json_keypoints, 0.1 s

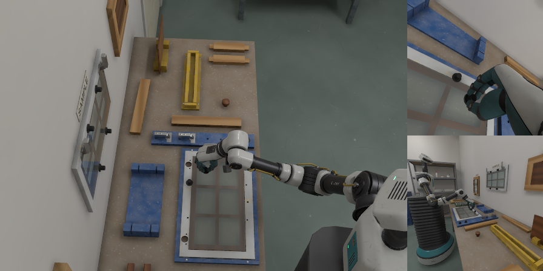R 537 -400 82, 0 0 -100, 100 -7 0, 7, tips 15 35 124, 24 56 125, 6 56 126, -10 43 56, -22 42 51. Base. Camera 467 537 1657, 5 -57 -82, -99 -13 3
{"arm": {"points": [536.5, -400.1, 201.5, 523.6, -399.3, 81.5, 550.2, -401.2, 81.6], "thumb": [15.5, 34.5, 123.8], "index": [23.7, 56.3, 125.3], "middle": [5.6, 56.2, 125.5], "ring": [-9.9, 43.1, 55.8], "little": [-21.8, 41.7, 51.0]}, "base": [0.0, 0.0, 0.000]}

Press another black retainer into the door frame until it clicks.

{"arm": {"points": [550.8, -338.8, 201.7, 541.0, -338.2, 81.7, 561.0, -339.5, 81.7], "thumb": [16.5, 46.6, 120.8], "index": [22.6, 49.3, 123.3], "middle": [6.1, 48.3, 122.2], "ring": [-10.0, 43.4, 55.6], "little": [-21.4, 41.7, 51.0]}}
